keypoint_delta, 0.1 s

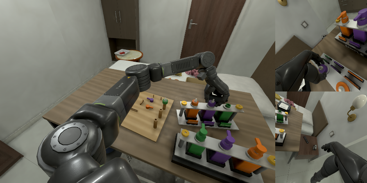R 483 207 -149, 0 100 0, 81 0 59, 96, tips 15 -12 123, 21 106 124, 4 106 125, -13 107 122, -28 104 102. L 363 414 420, 0 100 0, -84 0 54, 26, tips 14 -26 125, 24 -66 126, 6 -66 125, -10 -41 58, -21 -40 52. Base. Head 54 37. Camera 1397, -2 62 78, 100 3 0

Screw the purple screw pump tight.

R499500499501499501500499501t500500500 L498500499490500489511500515t501500500i500498500m500498500r500501501l500501501 B500500500
